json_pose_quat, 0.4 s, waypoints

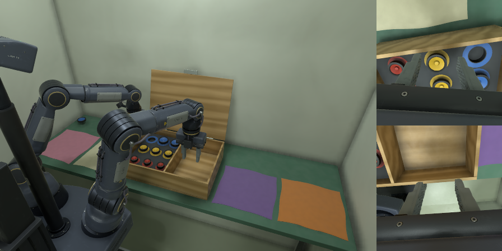R 325 -421 193, 0 0 -100, 1 -100 0, 48. L 456 -89 144, 0 1 -100, 97 -23 0, 55. Base. Camera -415 -674 846, 79 28 -54, 34 -94 0
{"right": {"position": [0.325, -0.421, 0.193], "rotation": [0.001, -1.000, -0.003, -0.001], "gripper": 0.048}, "left": {"position": [0.456, -0.089, 0.144], "rotation": [0.004, -0.786, -0.619, -0.005], "gripper": 0.055}, "base": [0.000, 0.000, 0.000]}

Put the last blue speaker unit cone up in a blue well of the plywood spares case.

{"right": {"position": [0.325, -0.420, 0.193]}, "left": {"position": [0.489, -0.003, 0.144], "rotation": [0.000, -0.795, -0.607, -0.006], "gripper": 0.071}}
